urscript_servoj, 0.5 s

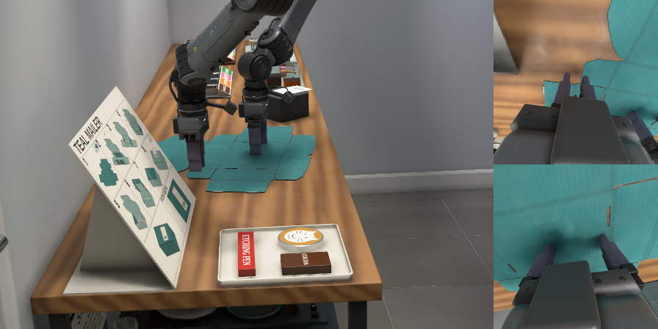R joints -19 13 -58 79 16 -58 44, 92 -45 15, -1 0 -100, 1 -100 0, 88. L joints -16 30 -38 90 -23 -57 66, 194 203 43, 0 0 -100, 1 -100 0, 22. Torso joints 738. Base. Camera -267 1850 607, 19 -93 -32, -98 -19 -5
servoj([-0.3230, 0.2260, -1.0049, 1.3864, 0.2852, -1.0099, 0.7595]) # right
rq_move(17) # right
servoj([-0.2711, 0.5222, -0.6613, 1.5782, -0.4088, -0.9971, 1.1521]) # left
rq_move(194) # left
set_torso([0.738])
set_base([0.000, 0.000, 0.0000])

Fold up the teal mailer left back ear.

servoj([-0.3178, 0.2139, -0.9977, 1.3537, 0.2756, -0.9880, 0.7620]) # right
rq_move(16) # right
servoj([-0.2743, 0.5262, -0.6557, 1.5857, -0.4149, -0.9995, 1.1544]) # left
rq_move(255) # left
set_torso([0.737])
